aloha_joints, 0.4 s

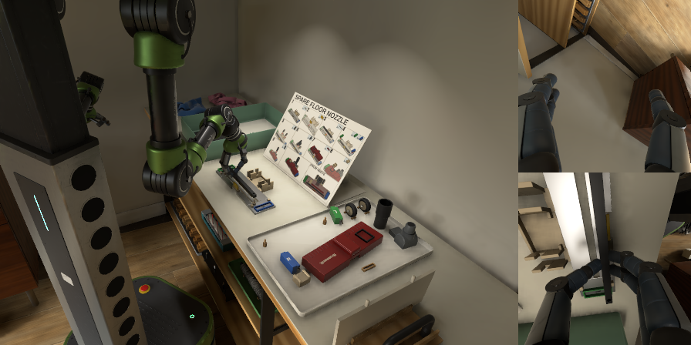R joints -14 -13 113 -23 -74 -136, 413 -174 838, -9 5 -99, -87 48 10, 5, tips 0 -11 144, 12 11 147, -12 11 146. L joints 34 -23 128 -28 -110 -35, 282 427 893, 33 35 -88, -94 6 -33, 126, tips 0 75 145, 12 -74 147, -12 -74 147. Torso joints 678. Base. Camera -496 -797 1529, 74 41 -53, 50 -86 2
[0.585, -0.401, 2.234, -0.493, -1.927, -0.613, 1.00, 0.000, 0.075, 0.145, 0.012, -0.074, 0.147, -0.012, -0.074, 0.147, -0.240, -0.228, 1.974, -0.405, -1.299, -2.379, 0.04, 0.000, -0.011, 0.144, 0.012, 0.011, 0.147, -0.012, 0.011, 0.146, 0.678, 0.000, 0.000, 0.000]

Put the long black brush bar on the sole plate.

[0.585, -0.401, 2.234, -0.493, -1.927, -0.613, 1.00, 0.000, 0.075, 0.145, 0.012, -0.074, 0.147, -0.012, -0.074, 0.147, -0.201, -0.220, 1.933, -0.354, -1.281, -2.409, 0.00, 0.000, 0.017, 0.127, 0.012, -0.015, 0.132, -0.012, -0.013, 0.133, 0.678, 0.000, 0.000, 0.000]
